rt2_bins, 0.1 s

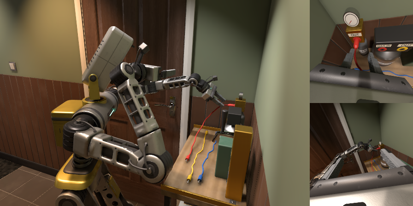R 324 -47 488, 52 85 -7, 85 -52 -4, 110. L 678 297 247, 79 -9 -60, -37 -86 -36, 40. Base. Camera 347 -840 621, -5 95 -32, 100 5 0

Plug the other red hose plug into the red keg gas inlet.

0 128 128 128 128 128 128 0 116 120 120 124 130 115 161 128 128 128
